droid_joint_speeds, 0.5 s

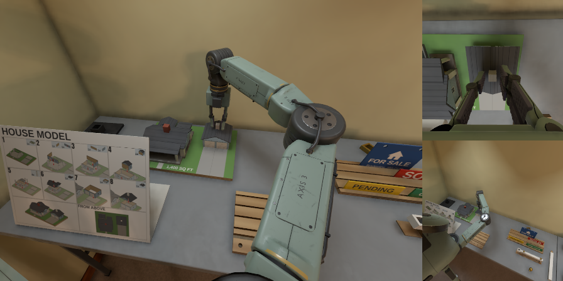R joints 10 103 -89 70 -78 95 45, 788 264 873, 0 0 -100, 27 -96 0, 30. Torso joints 580. Base. Camera 232 35 1317, 67 31 -67, 42 -91 0

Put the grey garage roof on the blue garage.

[0.12, 0.23, 0.18, 0.13, 0.19, 0.20, 0.08, 0.33, 0.000, 0.000, 0.000, 0.000]
